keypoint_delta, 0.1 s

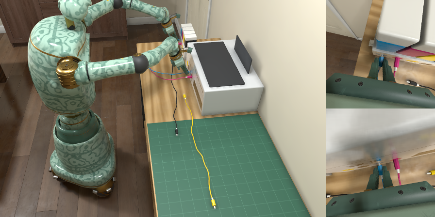R 134 1037 1390, 47 88 6, 12 0 -99, 12. L 89 1035 1748, 47 88 6, 12 0 -99, 12. Base. Camera 1935, 0 69 72, 100 0 0

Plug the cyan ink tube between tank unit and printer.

R515502502505497488502497512 L514501501502497514505497490 B499500500
